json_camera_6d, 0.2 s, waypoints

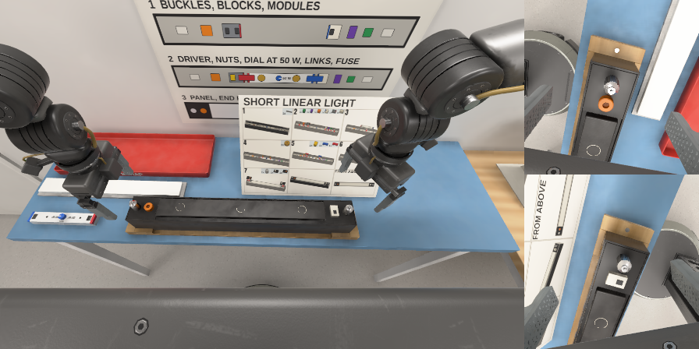R 230 27 530, 0 54 84, 49 74 -47, 110. L -335 40 538, 0 54 84, 0 -84 54, 110. Base. Head 0 57. Camera 1499, 0 -54 -84
{"right": {"position": [0.230, 0.027, 0.530], "rotation": [0.873, -0.410, 0.265, 0.488, 0.736, -0.469], "gripper": 0.110}, "left": {"position": [-0.335, 0.040, 0.538], "rotation": [-1.000, -0.002, 0.002, 0.002, -0.842, 0.540], "gripper": 0.110}, "base": [0.000, 0.000, 0.000], "head": [0.000, 1.001]}

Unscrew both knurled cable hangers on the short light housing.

{"right": {"position": [0.247, 0.037, 0.536], "rotation": [0.979, -0.169, 0.110, 0.201, 0.826, -0.527], "gripper": 0.110}, "left": {"position": [-0.336, 0.040, 0.538], "rotation": [-1.000, -0.002, 0.002, 0.003, -0.842, 0.540], "gripper": 0.110}, "base": [0.001, 0.000, 0.000], "head": [0.000, 1.000]}
